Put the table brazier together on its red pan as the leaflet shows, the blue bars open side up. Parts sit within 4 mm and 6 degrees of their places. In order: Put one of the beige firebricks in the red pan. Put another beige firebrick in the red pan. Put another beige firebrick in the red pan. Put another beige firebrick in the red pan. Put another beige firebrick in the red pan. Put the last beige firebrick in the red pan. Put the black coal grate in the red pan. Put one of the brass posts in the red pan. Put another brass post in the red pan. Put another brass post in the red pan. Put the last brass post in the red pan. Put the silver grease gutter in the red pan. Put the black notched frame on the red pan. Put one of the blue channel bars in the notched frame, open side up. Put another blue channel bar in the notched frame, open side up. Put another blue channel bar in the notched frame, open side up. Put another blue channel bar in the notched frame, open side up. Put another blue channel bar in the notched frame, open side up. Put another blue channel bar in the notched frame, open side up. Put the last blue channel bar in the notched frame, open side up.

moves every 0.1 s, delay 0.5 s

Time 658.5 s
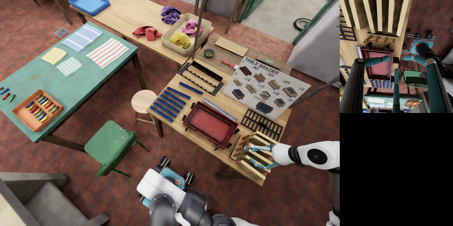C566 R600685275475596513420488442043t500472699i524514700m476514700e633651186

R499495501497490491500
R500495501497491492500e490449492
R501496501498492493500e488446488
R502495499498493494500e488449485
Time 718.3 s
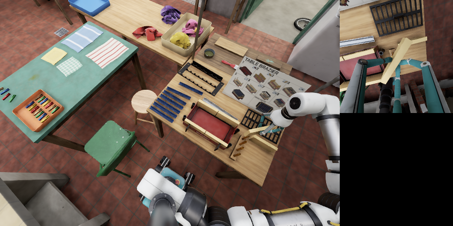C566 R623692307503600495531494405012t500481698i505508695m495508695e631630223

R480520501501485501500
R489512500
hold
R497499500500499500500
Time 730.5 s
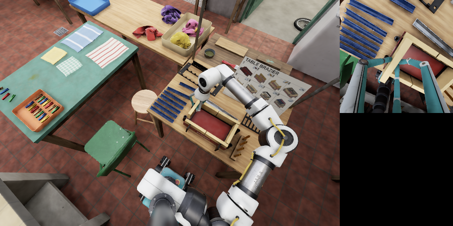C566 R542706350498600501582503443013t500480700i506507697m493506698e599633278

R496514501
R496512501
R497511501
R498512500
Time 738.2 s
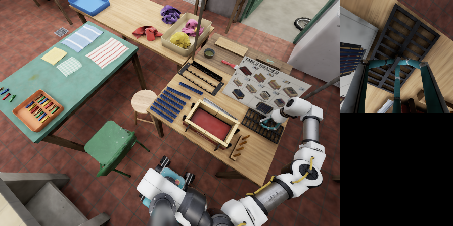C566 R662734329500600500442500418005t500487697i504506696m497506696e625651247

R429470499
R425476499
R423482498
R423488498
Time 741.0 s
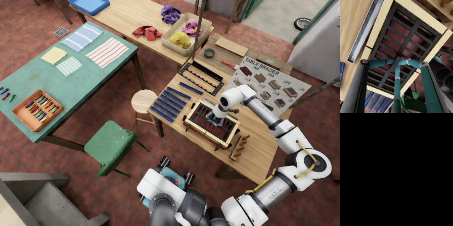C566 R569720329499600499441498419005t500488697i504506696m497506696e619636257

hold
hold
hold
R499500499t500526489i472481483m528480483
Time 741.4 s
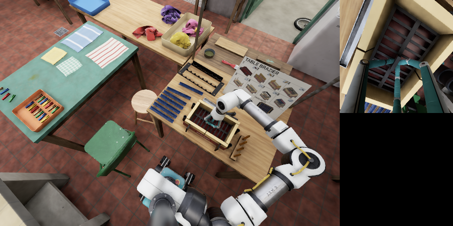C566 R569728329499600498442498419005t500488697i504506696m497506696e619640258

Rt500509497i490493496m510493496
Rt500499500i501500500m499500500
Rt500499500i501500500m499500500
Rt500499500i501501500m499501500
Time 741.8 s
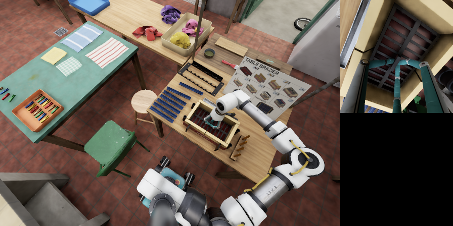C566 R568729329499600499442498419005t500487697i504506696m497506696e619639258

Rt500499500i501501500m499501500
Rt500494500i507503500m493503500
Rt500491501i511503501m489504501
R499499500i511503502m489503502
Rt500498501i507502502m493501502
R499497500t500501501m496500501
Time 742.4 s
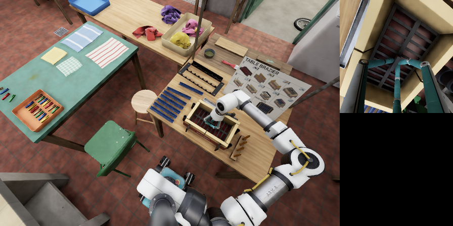C566 R569729329499600499442499419010t500484697i506508697m494508697e619639258

R498488500t500501501i502500501m498500501
R499476499
R503460497
R510449494500498500500m499500500
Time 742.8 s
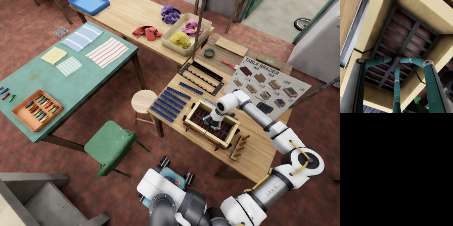C566 R569729329499600499441499419030t500476698i517511698m483511698e619639258

R525449488500496500500
R539456481500494500500
R552467475500492499500e520490456
R558475472500491499500e521494452
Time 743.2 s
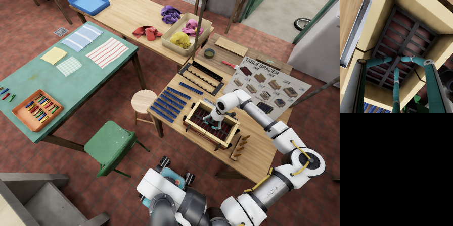C566 R569725329499600499441499419033t500477699i520512699m480512700e619637257

R561483470500491499500
R562488470500491500500
R562493469500491500500
R562496470500491500500
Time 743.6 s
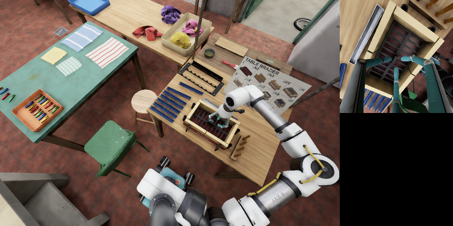C566 R578710325499600499445499416034t500477700i520512699m479512700e624632247

R557499472500491499500
R550502475500492499500
R539508481500494499500
R528512486500496499500
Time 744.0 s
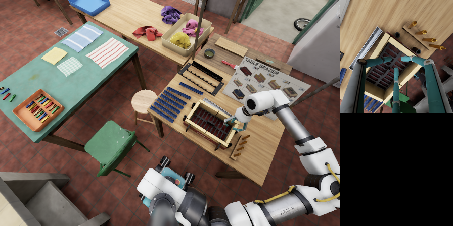C566 R598706317499600499454499411034t500477700i520511699m479512700e630633232

R516510492
R507505496
hold
hold
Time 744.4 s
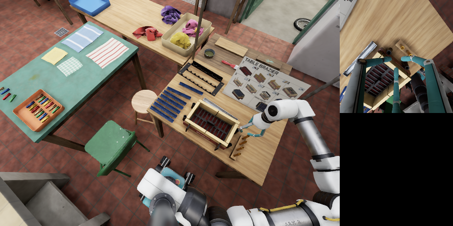C566 R616706308499600500463500407034t500477700i520511699m479512700e633636220

hold
R498506500t500503499i497498499m503498499e501501498
R498514501t500508498i490494497m510494497e500504499
R498521501500499500500t500503499i496498499m504498499e501506501
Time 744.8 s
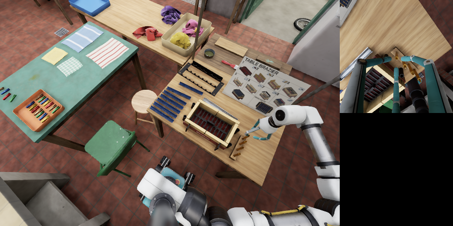C566 R622709306500600500465500406034t500477700i520511699m479512700e634638217

R499524500t500498501i503502501m498502501
R498523500
R498520499
R498513499
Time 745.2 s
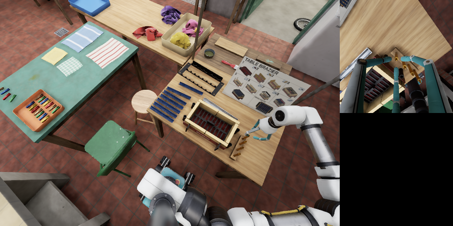C566 R622711305500600500465500406025t500480698i516509698m483509698e634638217

hold
hold
hold
hold
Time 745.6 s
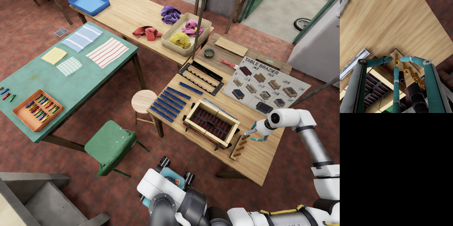C566 R622718305500600500466500406030t500479699i519511699m482511699e634640218

R499499500t500505500i496498500m504498500
hold
Rt500505500m504498500
Rt500505500i496498500m504498500
Rt500505500m503498500
Rt500505500i497498500m503497500
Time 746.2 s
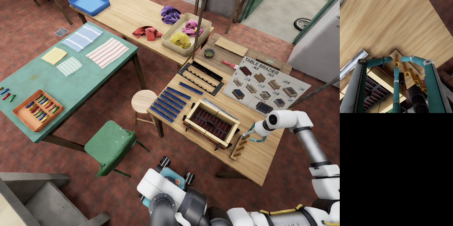C566 R622720305500600500466500406030t500479699i519511699m482511699e634641217

Rt500504500i497498500m503497500
Rt500503500i497498500m504498500
Rt500499500i501500500m500501500
Rt500506497i493496497m507496497
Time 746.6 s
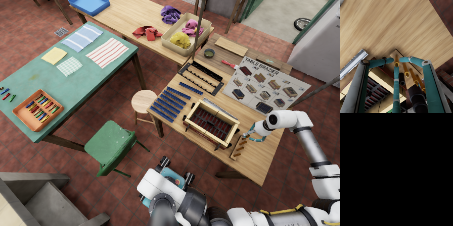C566 R622720305500600500466500406015t500487699i513508699m488508699e634641217

Rt500513495i485492494m515491494
Rt500517494i479488491m520487491
R498493500
R498482500
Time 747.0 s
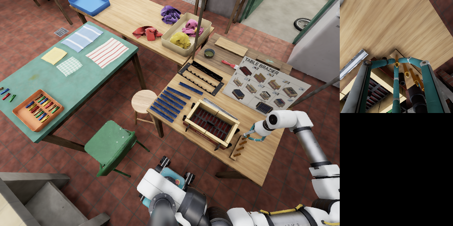C566 R622720305500600500466500406011t500489700i512507700m489506700e634641217

R497466503500499501500
R495451508500496503500m520488491
R492448519499490506500
R488458532497484509500
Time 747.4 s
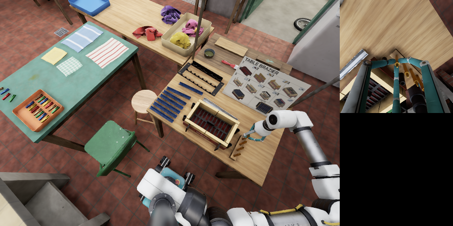C566 R622720305500600500466500406008t500492699i510506699m490506699e634641217

R486477538496481510500
R486496536496482509500
R489505526497487507500
hold
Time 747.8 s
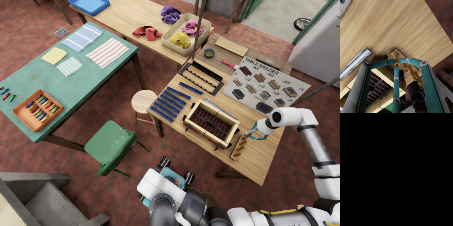C566 R621710307498600500468499405008t500492699i510506699m490506699e633637220

hold
R498500501
hold
hold
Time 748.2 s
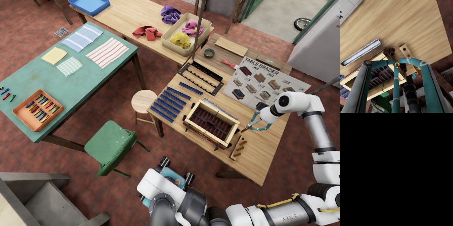C566 R617703317488599494487492401008t500492699i510506699m490506699e630637234

hold
hold
R498503500499499499500
R498507501
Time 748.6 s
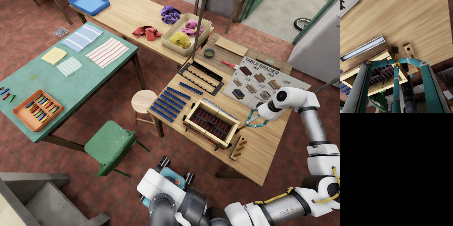C566 R616704320486599493492491401008t500492699i510506699m490506699e629637236

R496510501499500497500e499501504
R494510499501500495500e501500496
R490510496504500492500e502497491
R489512494505500490500
R489514494505500491500
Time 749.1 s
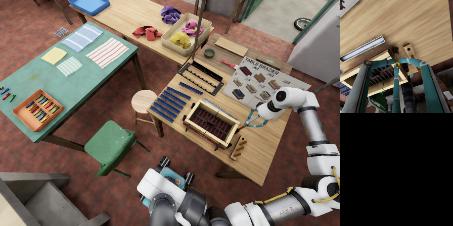C566 R616705320486599492492491401008t500492699i510506699m490506699e629638236

R491518495504500493500
R495515498
hold
hold
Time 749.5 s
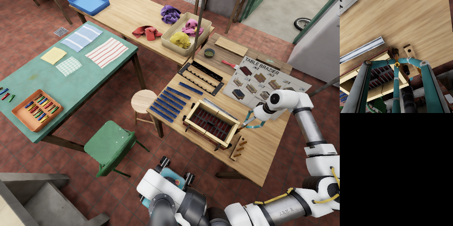C566 R614710319494600495492494401008t500492699i510506699m490506699e630637234

hold
hold
hold
hold
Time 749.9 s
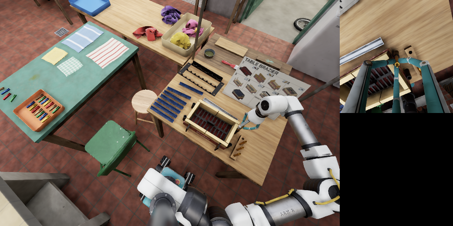C566 R613716319499600498491498400008t500492699i510506699m490506699e631639233

Rt500507498i490494496m510493496
Rt500501500i500500501m500500501
Rt500499500i501500500m499501500
Rt500499500i501501500m499501500
Rt500498499i501501499m499501499
Rt500497500i502501500m498501500
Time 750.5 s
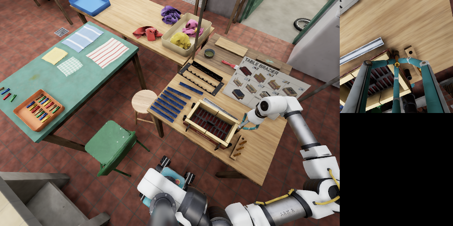C566 R613716319499600498491498400008t500492699i510506699m490506699e631639233

Rt500490500i507504500m493504500
Rm494503500
Rt500493500i504502500
hold
R498493499m499500500
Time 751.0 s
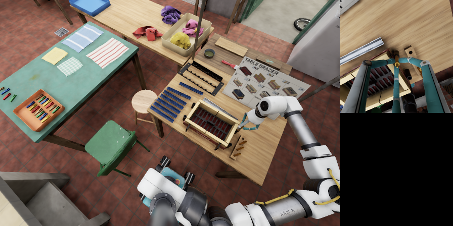C566 R613716319499600498491498400013t500489699i512508699m488507699e631639233

R498482498
R499470491500503499500
R501460479501507499500
R503461465501512500500
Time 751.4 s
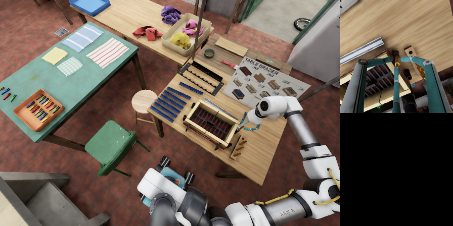C566 R613716319499600498491498400029t500479699i519511699m482511699e631639233

R505468453501515500500
R505484450501516500500
R504502454501515500500
R502516465500512500500
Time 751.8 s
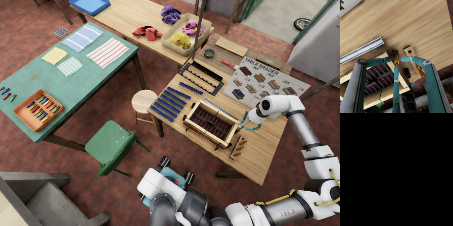C566 R613710318500600498490498401030t500478699i519511699m481511699e631636231

R501524477500508500500e503511477
R499522488
R499514495
hold
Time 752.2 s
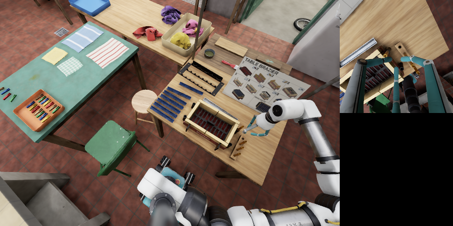C566 R615701304500600500474500403030t500478699i519511699m481511699e634635215

hold
hold
R498504500
R497510501499500499500
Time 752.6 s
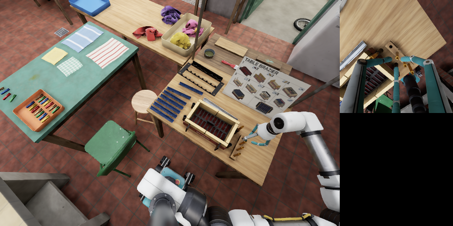C566 R615707296500600500466500406030t500478699i519511699m481511699e634637209

R497519501
R498525501
R498527500
R499524499
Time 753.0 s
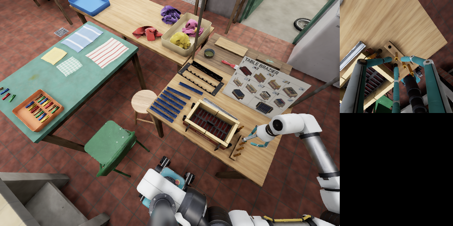C566 R615708296500600500466500406030t500478699i519511699m481511699e634637209

R499516499
hold
hold
R498500499
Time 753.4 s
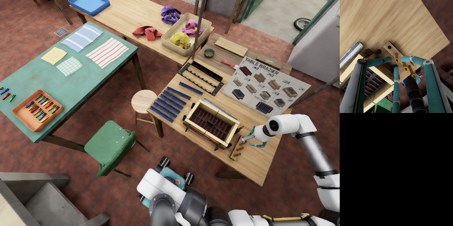C566 R615714296501600499466500406030t500478699i519511699m481511699e634640210

hold
hold
Rt500504500i496498500m504498500
hold
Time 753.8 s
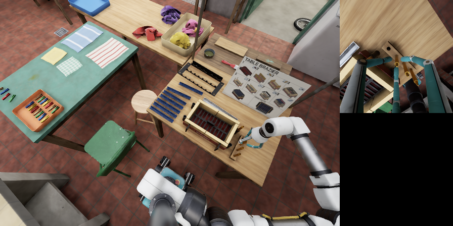C566 R615720296501600500466500406030t500478699i519511699m481511699e635641210

Ri496497500m504498500
Rt500504500i497497500m504498500
Ri497498500m504498500
Rt500504500i496498500m504498500
Rt500504500i496498500m504498500
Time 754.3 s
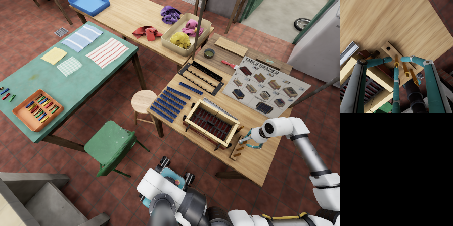C566 R615720296501600500466500406026t500481699i517510699m483510699e635641210

Ri496498500m504498500
Rt500504501i501500500m500499500
Rt500502499i495497498m505497498
Rt500508496i487493494m513493494
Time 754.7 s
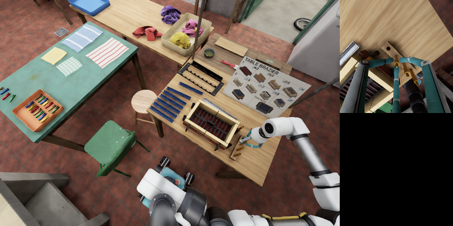C566 R615720296501600500466500406015t500485699i512507699m488507699e635641210

Rt500514494i479488491m520488491
R498493500t500515494m520488491
R498484500
R497470500501499500500m520489491
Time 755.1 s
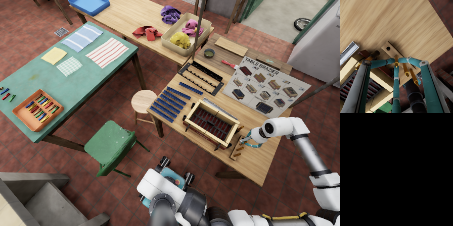C566 R615720296501600500466500406011t500489700i511506700m490506700e635641210

R494456498501498500500e497484495
R484450495503495499500
R469453490506490498500
R458466486508486497500
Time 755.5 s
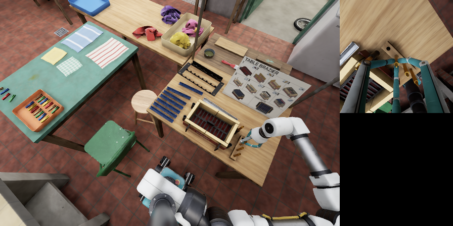C566 R615719296501600499466500406008t500490698i509505699m491505699e635641210

R453482484509483497500
R457497485508484498500
R466508488507487499500
R476511492505492499500
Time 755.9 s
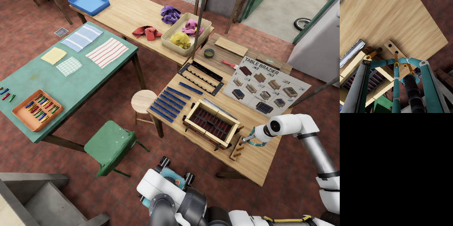C566 R611705295501600503470503405008t500490698i509505699m491505699e633635207

hold
R493503498501498500500
hold
hold
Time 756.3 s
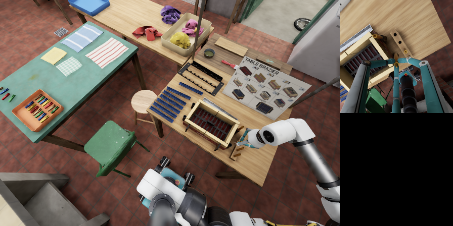C566 R597702291503599513489514402008t500490698i509505699m491505699e634635202

hold
R498503501499500500500
R498507502497500499500
R499510504495500500500
